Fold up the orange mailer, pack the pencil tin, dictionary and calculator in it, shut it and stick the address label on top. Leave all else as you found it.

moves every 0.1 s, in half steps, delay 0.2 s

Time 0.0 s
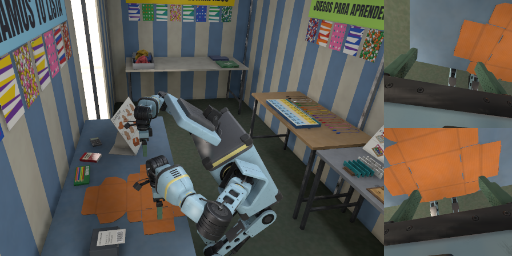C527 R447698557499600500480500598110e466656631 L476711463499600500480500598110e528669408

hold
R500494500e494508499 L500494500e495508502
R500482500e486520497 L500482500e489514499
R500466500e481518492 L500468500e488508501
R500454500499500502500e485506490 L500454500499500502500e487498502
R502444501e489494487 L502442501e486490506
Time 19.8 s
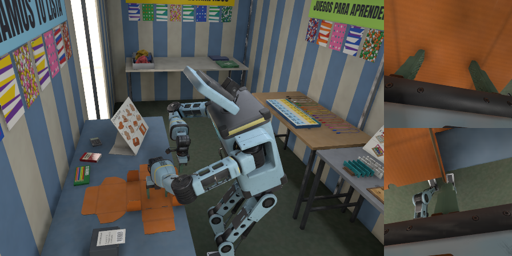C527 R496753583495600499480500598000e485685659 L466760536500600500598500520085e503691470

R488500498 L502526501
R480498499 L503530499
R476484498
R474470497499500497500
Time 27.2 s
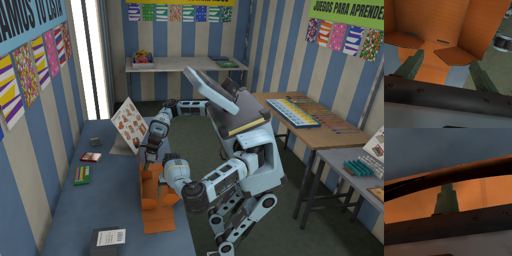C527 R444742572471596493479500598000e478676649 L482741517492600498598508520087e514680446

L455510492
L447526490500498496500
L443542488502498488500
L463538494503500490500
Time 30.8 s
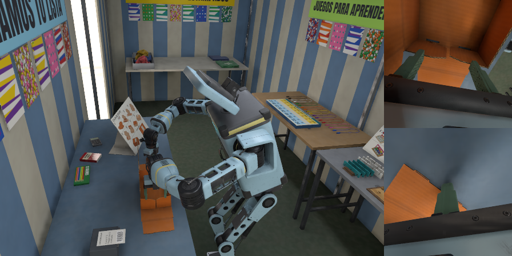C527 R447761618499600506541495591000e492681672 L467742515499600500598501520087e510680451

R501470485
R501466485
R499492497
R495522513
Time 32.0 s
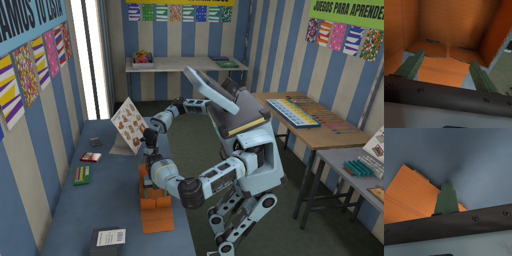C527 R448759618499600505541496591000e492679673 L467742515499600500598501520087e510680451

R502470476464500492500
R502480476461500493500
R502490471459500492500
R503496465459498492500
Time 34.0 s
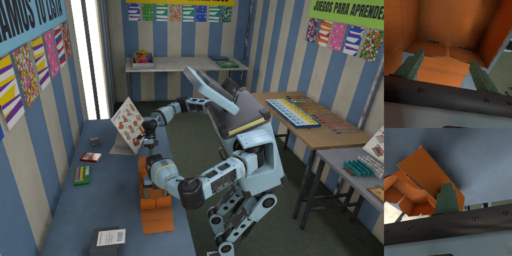C527 R451742598506590458522540589003e497679679 L467742514499600500598501520087e510680451

R499494468505482528540e490488493
R500494462507482529540
R499494454507480529530
R500496450508482527500
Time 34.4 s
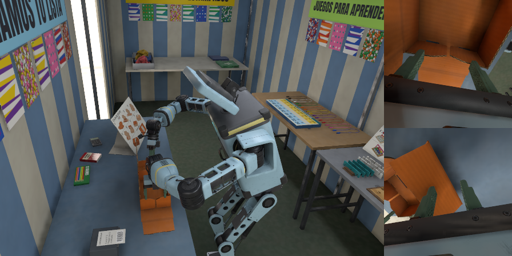C527 R451740592492592462502538592060e495677677 L466742515498600500598502520086e510680451

R501500448508484527500
R501504446510484528500
R501510448513488527500
R500516450518494526500 L501514498
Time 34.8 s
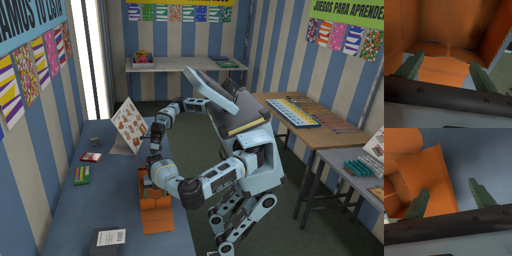C527 R451739581477591466483530594076e490678671 L466742515498600500598502520086e510680451

R498522453522500523500 L501508498
R491526466527504517500
R488528480528506511500
R491520491520506506500
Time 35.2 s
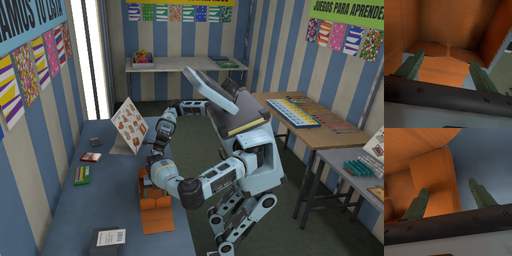C527 R451743572463591480478512597076e483681658 L466742514498600500598502520087e510680451

R495510497
R497504501
R499502502501500498500
hold
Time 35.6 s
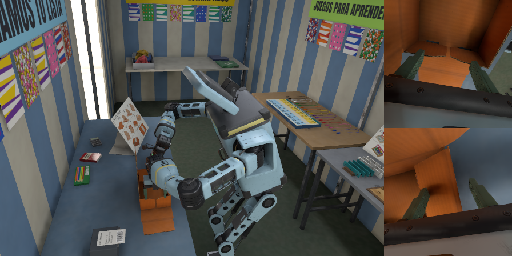C527 R450745570460591489480504598076e481682652 L466742514498600500598502520087e510680451

hold
R489520499504498502460
R482538500508496502460
R481544501506498501460
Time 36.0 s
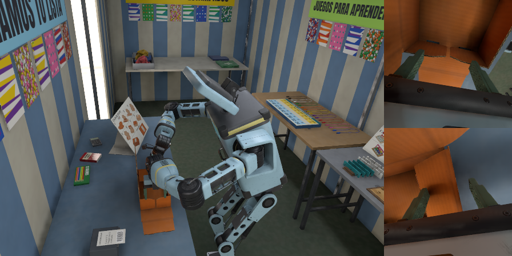C527 R449746570460591489480503598070e481682651 L466742514498600500598502520087e510680451

R483540507502500501460
R490530510500500500460 L501510503
R494518511 L500510504
R496514512 L499510506
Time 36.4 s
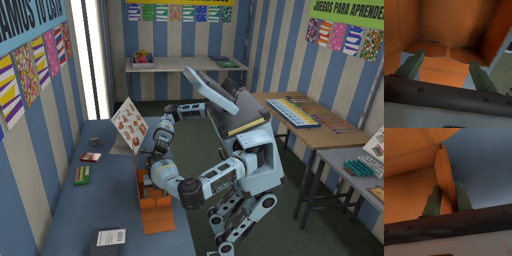C527 R446753571460591490478501598022e481685650 L466742514498600500598502520087e510680451

R496512512 L498510508
R495508513 L497510510
R495506513 L498510508
L500510504
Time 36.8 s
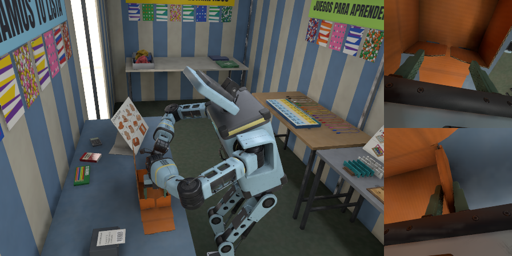C527 R446753571460591488478503598018e481685652 L466742516498600500598502520086e509680452

hold
hold
hold
R496520500503500499497 L502514501498500499497
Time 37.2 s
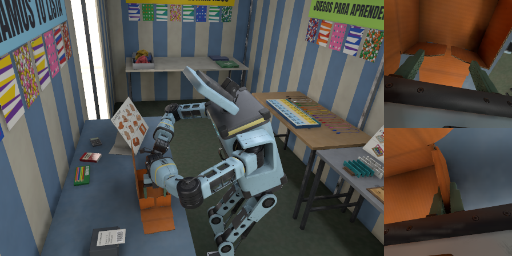C527 R446753573460591490478501598009e481685652 L466742516498600500598502520086e509680452

R491534500503498499500 L504516502
R490546502504500500500 L504520502
R491550504507502499500 L502522501501498498497
R494550508511502501508
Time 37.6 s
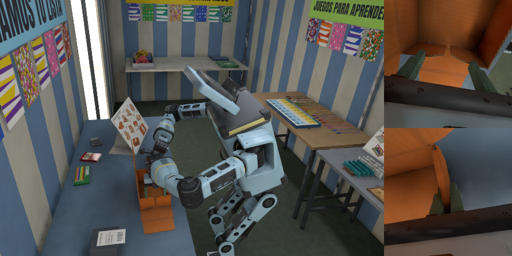C527 R445755573459591491477499597010e481686651 L466742516498600499598502520083e509680453

R497544510512504502500
R497538510511504501508 L501520498500500500500
R495540509
R495540509508504502508
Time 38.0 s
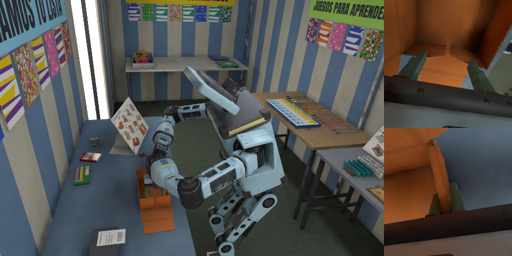C527 R445759573460591493477497597011e481687649 L466742516498600500598502520079e509680452

hold
hold
hold
hold
hold
